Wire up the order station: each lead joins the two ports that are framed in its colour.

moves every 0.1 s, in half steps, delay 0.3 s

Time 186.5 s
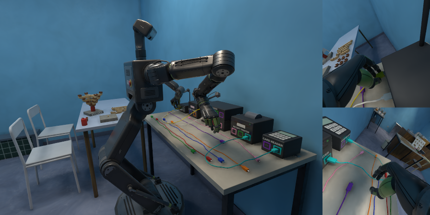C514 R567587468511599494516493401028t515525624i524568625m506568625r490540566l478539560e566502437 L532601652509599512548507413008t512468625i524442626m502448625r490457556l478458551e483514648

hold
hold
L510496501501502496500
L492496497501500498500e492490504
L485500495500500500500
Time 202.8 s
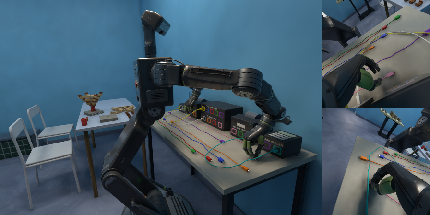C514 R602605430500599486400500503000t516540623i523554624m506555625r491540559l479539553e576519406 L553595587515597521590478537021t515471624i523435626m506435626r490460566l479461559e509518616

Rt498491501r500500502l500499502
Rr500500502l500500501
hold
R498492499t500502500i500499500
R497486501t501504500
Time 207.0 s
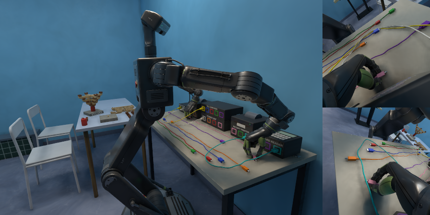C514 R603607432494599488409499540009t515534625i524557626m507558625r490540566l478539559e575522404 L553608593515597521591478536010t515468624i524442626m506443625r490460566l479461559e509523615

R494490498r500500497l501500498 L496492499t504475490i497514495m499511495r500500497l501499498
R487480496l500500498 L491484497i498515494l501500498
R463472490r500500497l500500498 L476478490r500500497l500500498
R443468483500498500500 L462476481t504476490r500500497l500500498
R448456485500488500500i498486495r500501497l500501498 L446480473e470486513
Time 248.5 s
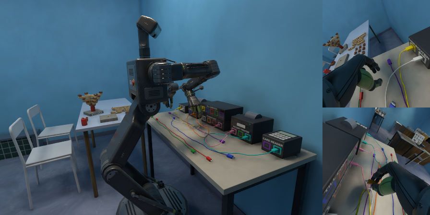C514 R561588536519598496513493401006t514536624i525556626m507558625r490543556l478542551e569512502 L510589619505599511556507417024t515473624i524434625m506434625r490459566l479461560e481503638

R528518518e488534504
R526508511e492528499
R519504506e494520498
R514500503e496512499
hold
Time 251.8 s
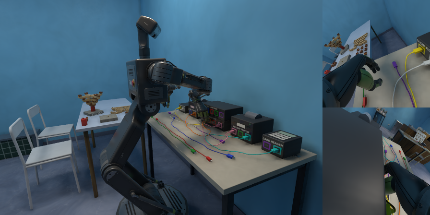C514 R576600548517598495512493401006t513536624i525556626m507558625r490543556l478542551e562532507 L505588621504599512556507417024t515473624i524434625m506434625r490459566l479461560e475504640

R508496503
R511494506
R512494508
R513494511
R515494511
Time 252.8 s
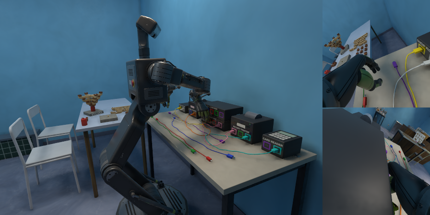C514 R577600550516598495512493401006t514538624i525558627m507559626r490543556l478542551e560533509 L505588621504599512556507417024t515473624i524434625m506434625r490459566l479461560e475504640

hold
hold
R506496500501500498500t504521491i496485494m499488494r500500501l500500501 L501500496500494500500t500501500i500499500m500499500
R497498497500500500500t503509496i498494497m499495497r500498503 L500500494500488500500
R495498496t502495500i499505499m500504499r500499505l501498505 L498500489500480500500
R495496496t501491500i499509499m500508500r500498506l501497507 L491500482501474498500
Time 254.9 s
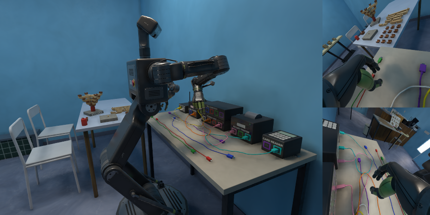C514 R564577519514599491467496406026t515526624i524567625m506567625r490541566l478539559e577503483 L497591606498599514597505476026t515473624i524433625m506433625r490459566l479461560e480510639

R482498397502536501500e500498388 L487500477501474498500
R480498398502536501500e491508377 L485500476501472498500
R478498397500536500500 L485498476501472498500
R478500397500534500500 L487500477501474498500
R480502398500534500500 L488500479499474497500
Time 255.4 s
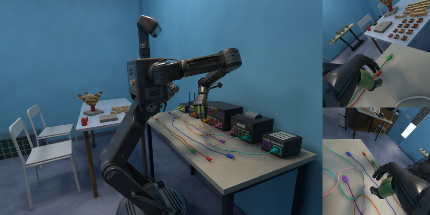C514 R560577491511599488437497422026t515526624i524567625m506567625r490541566l478539559e580498455 L494592600496599514600504502026t515473624i524433625m506433625r490459566l479461560e479511639

R479512400500536500500 L489502482499472497500
R477522406502536501500 L489504482501472498500
R478534415502536501500e428538395 L489504482500472500500
R479544423500534500500e427548410 L489506484500472500500
R484548435499532497500e436538434 L490506486501476498500
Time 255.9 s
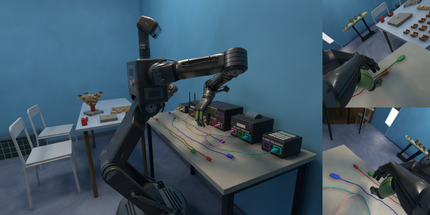C514 R553578464506599486415498447026t515526624i524567625m506567625r490541566l478539559e570501421 L490592594494599513596502528026t515473624i524433625m506433625r490459566l479461560e474513640

R488548447501528498500e446524454 L491506489501480498500
R491538463500520500500e460516469 L494504494501484498500
R494526475500514500500 L497504497501488498500
R496514488
hold
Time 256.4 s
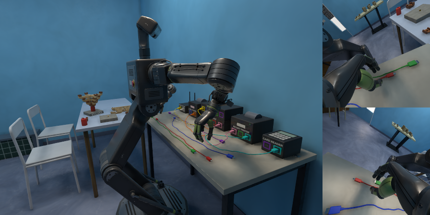C514 R548590444502599486403499477026t515526624i524567625m506567625r490541566l478539559e551511398 L488594590491599512586501551026t515473624i524433625m506433625r490459566l479461560e469514641

hold
L498498499
hold
hold
hold
R499498502 L497500501
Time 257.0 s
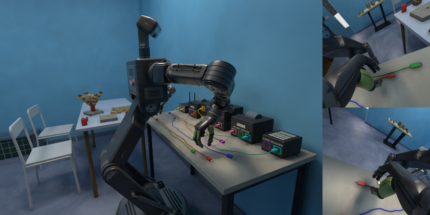C514 R548594440502599486402499483026t515526624i524567625m506567625r490541566l478539559e548512396 L488595589491599512583501555026t515473624i524433625m506433625r490459566l479461560e468514641

hold
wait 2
L495506509500506500500t500497500i500501500m500501500
L490516518498514499500t501492498i500503499m500503499r500500499l500500498
L484524528498522499500t500497500i500501500m500501500r500501500l501500500
L480530535500528500500t500493498i499504499m500504499r500500499l501499499
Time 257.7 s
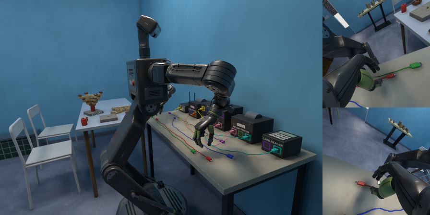C514 R548594441502599486402499483026t515526624i524567625m506567625r490541566l478539559e548512396 L487595590492599512584501555026t515473624i524433625m506433625r490459566l479461560e468514641

L482532528500522500500t500501500i500499500m499500500r500500501l500500501e494518498
L488528517500514500500t500503501i500500501m500500501e494520498
L495522509m500499501l500500501
L499518502
L500514500
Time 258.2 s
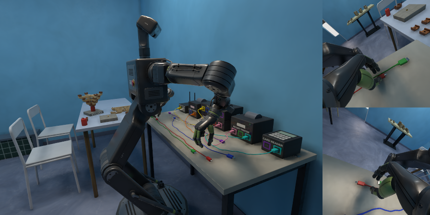C514 R548594441502599486402499483026t515526624i524567625m506567625r490541566l478539559e548512396 L484603597494599512593501537016t515467623i523436625m506436624r490460565l479461559e466517641

L498508499
hold
L498500499
Lt500494500i500507500m500505500
hold
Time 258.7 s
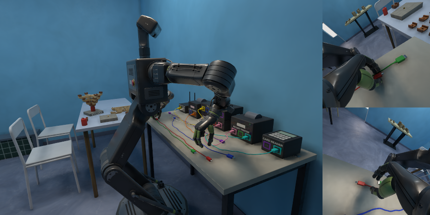C514 R548594441501599486402499483026t515526624i524567625m506567625r490541566l478539559e548512396 L483607597494599512593501536021t515471625i524435626m506435625r490460566l479461560e467519640

Lt500494500i500507500m500505500
Lt500494500i500507500m500506500
Lt500499499i500502499
Lt500496499i499505499m500502499
Lt501488496i499508497m500505497r500500499l500500499
Lt501482495i498510497m499507496r500500497l500500497
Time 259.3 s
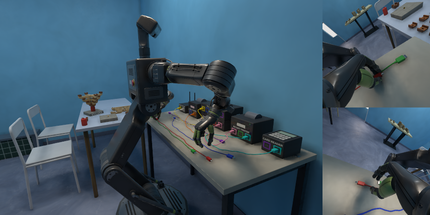C514 R548594441502599486402499483026t515526624i524567625m506567625r490541566l478539559e548512396 L483607597494599512593501536011t515466625i524441627m506440626r490460566l479461560e467519640

Lt502481494i498511496m499508496l501500497
L498492499m499508497r500500497
L499484504r500500497l501499497
L501484523
L503490541r500500497
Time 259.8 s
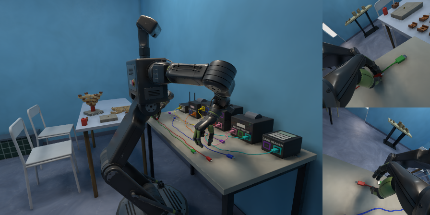C514 R548594441502599486402499483026t515526624i524567625m506567625r490541566l478539559e548512396 L483607597494599512593501536008t514466625i524444626m506442625r490460564l479461557e467519640

L502500539r500500497l500500498
L501510528
L502512513r500499497l500500498
L501510503
hold
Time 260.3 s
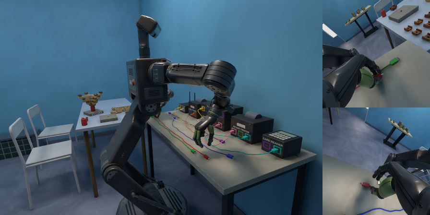C514 R548594441502599486402499483026t515526624i524567625m506567625r490541566l478539559e548512396 L484605604494599512593501536008t514466625i524444626m506442626r490460560l479460554e463517641

Lt501486496i498507497m500506497l500499499
Lt500495499i499503499m500502499l500499500
Lt500501500i500499500m500499500r500500501l500500501
Lt500503500i500497500m500497500l500501501
Lt500505500i500495500m500495500
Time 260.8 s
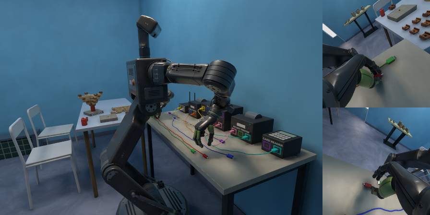C514 R548594441502599486402499483026t515526624i524567625m506567625r490541566l478539559e548512396 L484607606494599512593501536008t514466625i524444626m506442626r490459557l479460552e463518641

Lt501507499i500490499m500492499r500501504l501501502
Lt501503500i500493500m500495500l501501504
Li500496500m500498500l500501503
Lt500499500r500500502
L498494499i500501500r500500502l500500502
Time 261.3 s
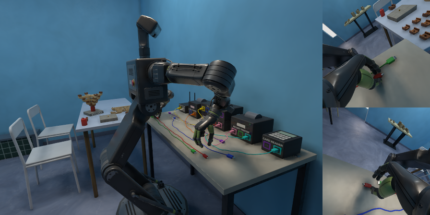C514 R548594441502599486402499483026t515526624i524567625m506567625r490541566l478539559e548512396 L484607606494599512593501536019t514471625i524438626m506437625r491459559l478460553e463518641

L498486499
L503480492500494500500r500500502
L508476482500486500500t500499500r499500502l500500502
L511480474500482500500
L510486472500480500500r500500502
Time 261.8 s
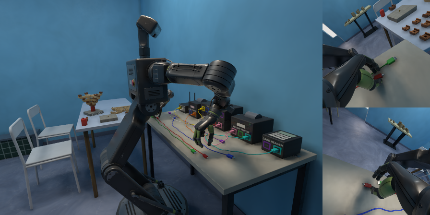C514 R548594441502599486402499483026t515526624i524567625m506567625r490541566l478539559e548512396 L484606606494599512593501536022t515472625i524435626m506435625r491460563l479461557e462517641

L508490475500482500500r500500501
L506492481500486500500
hold
hold
hold
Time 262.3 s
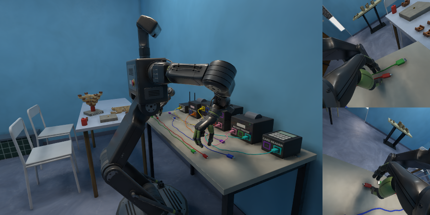C514 R548594441502599486402499483026t515526624i524567625m506567625r490541566l478539559e548512396 L487601600492599512586501550021t515471625i524435626m506435625r490460566l478461559e463517641

R497512501t501504499i500499500m500499500 L495502509501506498500
R497524501500502500500t501512497i499495499m500496499r500500498l501500499 L492506516501512498500
R499536504t501505499i500498500m500499500r500499500l501500500 L492514518500514500500
R499542504501502498500t501511497i499494498m500495498r500500498l500501499e514518513 L494520519500514500500
R497538501t500499501i500499500m500499500r500500501l500500501e511518510 L496522511e509504499
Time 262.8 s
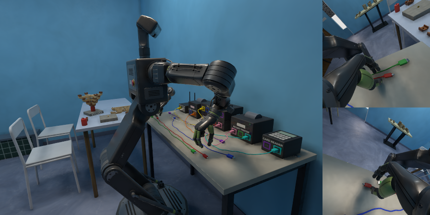C514 R548595441502599486402499483025t515527624i524567625m506567625r490541566l478539559e549512397 L487601599492599512586500551021t515471625i524435626m506435625r490460566l478461559e463517641

R498530499t500507498i500496499m500495499r500500498l500501499e509514510 L497520503e513502498
R498520499t499492502i501503501m500502501r500500502l500500501 L498516499
R498512499m500502501r500500501 L498510499
R496506499t499490502i500504501 L496506499
R496504499t500496501 L496504499
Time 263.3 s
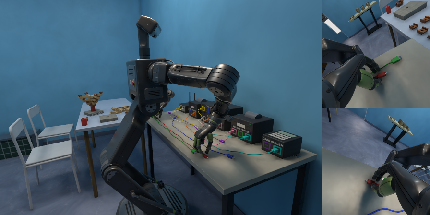C514 R548605441502599486401500484011t516536623i523562624m506563624r490540565l479539559e553516400 L486607603494599512590500543021t515471625i524435626m506435625r490460566l478461559e464518641

hold
Rm500502501
hold
Rm500503502 Lt500500499m500498501
Rt500505500i500496500m500498501 Lt500494499i500507499m500503501
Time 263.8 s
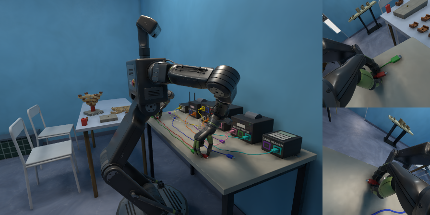C514 R547607441502599486401500484021t515528624i523565625m506563624r490540566l478539559e553516400 L485608602494599512590500543021t515471625i524435626m506436624r490460566l478461559e465518641

Rm500497501 Lt500494500
Ri500496500m500497501 Lt500496500i500506500m500503501
Rt500504500i500495500m500496501 Lt500497500i500504500m500504500
Rt500504500m500496500 Lt500501500i500505500m500504500
Rt500504500i500495500m500496500 Li499501500m500504501
Rt500499500i500499500m500498500 Lm500504501
Rt501509497i499496498m500496498r500500499l501500499 Lt500499500m500504501
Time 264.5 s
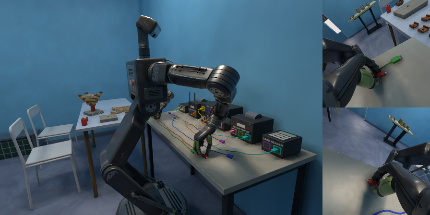C514 R547607441502599486401500484011t515534624i524560625m506560625r490540566l478539559e553516400 L485608602494599512590501543011t515466624i524442626m506440625r490460566l478461559e465518641

Rt502519493i498492497m499492497r500500497l501500497 Lm500505500
R502502501498500499500t503526489i498488495m499489495 Lm500502500
R502500501r500500497 L503504503t501489497i500506498m500503498r500500499
Rr500500497l500500498 L503504503501500498500t502480493i499510496m499507496r500500497l501499498
Rl500500498 L501502503t503473489i498513495m499511494
